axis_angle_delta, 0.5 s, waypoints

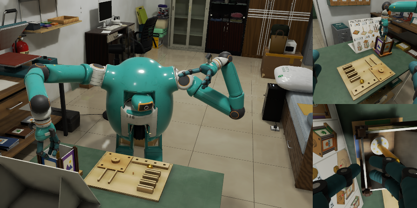R 543 -358 162, -7 3 -100, -90 43 8, 12, tips 0 -15 145, 12 14 146, -12 14 146. L 280 247 413, 59 -75 -29, -78 -62 2, 126, tips 0 75 145, 12 -74 147, -12 -74 147. Base. Camera 1618 30 873, -91 4 -40, 2 100 4

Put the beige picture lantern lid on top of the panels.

right position: -2.3 3.4 5.4; rotation: 0.07 -0.19 0.98 0.5; gripper: 5.4; thumb: 0.0 -2.1 0.0; index: 0.0 2.1 0.0; middle: 0.0 2.1 0.0
left position: 0.0 0.0 0.0
base: 0.0 0.0 0.0
